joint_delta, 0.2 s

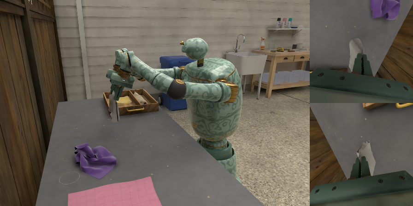R joints 108 6 -54 67 112 -138 11, 673 -50 209, 33 7 -94, -94 -1 -33, 4. L joints 116 12 -70 69 117 -122 5, 671 59 210, 34 -8 -94, 94 0 34, 3. Torso joints 163. Base. Camera 838 1148 563, -31 -89 -33, -94 33 0

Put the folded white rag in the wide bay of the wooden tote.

R500501500502501499501499 L501500499501501499502501 B505443499
